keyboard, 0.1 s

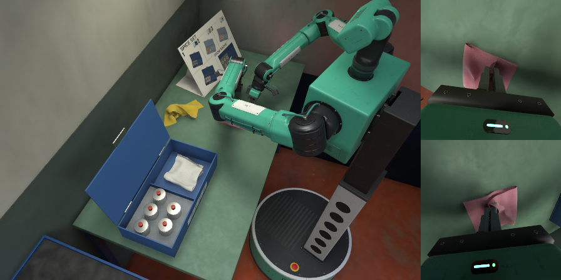R 188 1229 1176, -28 92 -27, -35 -36 -87, 2. L 96 1231 1217, -13 93 -35, 34 37 86, 9. Base. Camera 2135, -1 78 62, 100 1 0

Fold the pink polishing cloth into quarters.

R> d2 f5 w3 k1 x2 L> d1 f4 w3 k1 x3
